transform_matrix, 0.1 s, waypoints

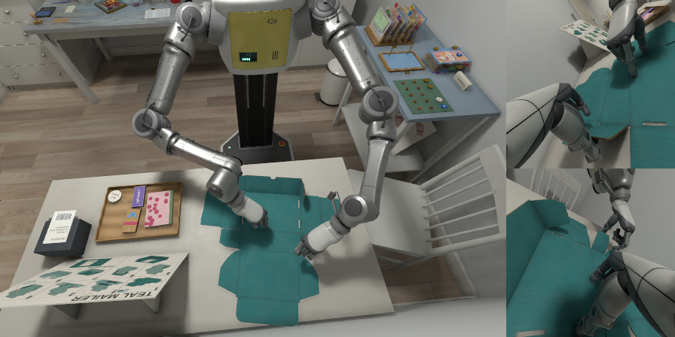R 674 -66 18, 3 2 -100, 58 82 4, 58, tips 10 -4 134, 17 93 139, 7 48 68, -11 46 60. L 797 98 40, 14 -11 -98, -42 89 -16, 23, tips 15 -23 123, 17 -77 124, 7 -47 80, -11 -43 71. Base. Camera 963 -89 873, -51 3 -86, 8 100 -1
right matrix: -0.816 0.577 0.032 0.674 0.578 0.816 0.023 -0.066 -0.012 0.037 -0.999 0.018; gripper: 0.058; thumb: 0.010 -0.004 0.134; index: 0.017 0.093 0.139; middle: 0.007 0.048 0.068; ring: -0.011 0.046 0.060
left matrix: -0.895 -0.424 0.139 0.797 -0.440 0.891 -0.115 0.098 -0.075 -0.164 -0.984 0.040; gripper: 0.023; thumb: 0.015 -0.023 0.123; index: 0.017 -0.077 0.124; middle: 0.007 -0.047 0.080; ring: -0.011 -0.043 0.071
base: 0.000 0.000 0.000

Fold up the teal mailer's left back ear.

right matrix: -0.817 0.577 0.008 0.673 0.577 0.817 -0.006 -0.067 -0.010 0.000 -1.000 -0.005; gripper: 0.044; thumb: 0.012 0.043 0.131; index: 0.019 0.062 0.136; ring: -0.011 0.045 0.062
left matrix: -0.896 -0.424 0.133 0.793 -0.439 0.891 -0.117 0.059 -0.069 -0.164 -0.984 0.048; gripper: 0.021; thumb: 0.015 -0.024 0.122; ring: -0.011 -0.043 0.072
base: 0.000 0.000 -0.001
